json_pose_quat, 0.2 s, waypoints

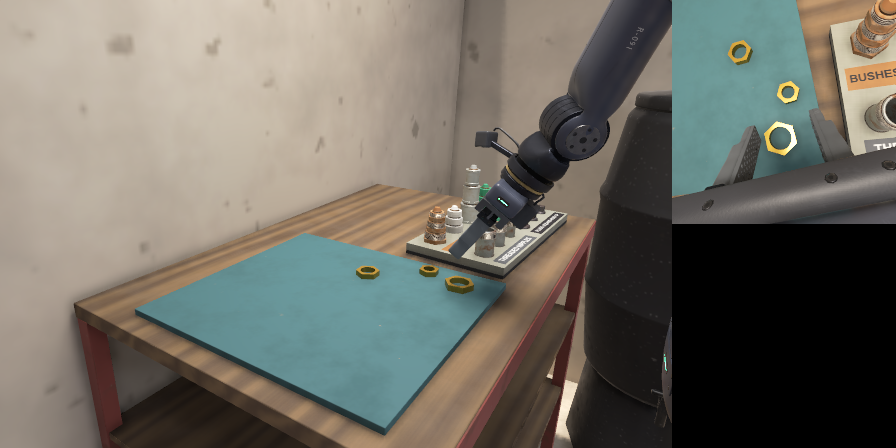R 450 -54 899, 56 6 -83, 10 -100 -1, 54. Base. Camera 204 628 1168, 55 -77 -32, -81 -59 0
{"arm": {"position": [0.450, -0.054, 0.899], "rotation": [0.018, -0.955, -0.045, -0.294], "gripper": 0.054}, "base": [0.000, 0.000, 0.000]}

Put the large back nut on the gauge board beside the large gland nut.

{"arm": {"position": [0.446, -0.039, 0.880], "rotation": [0.018, -0.954, -0.048, -0.297]}}
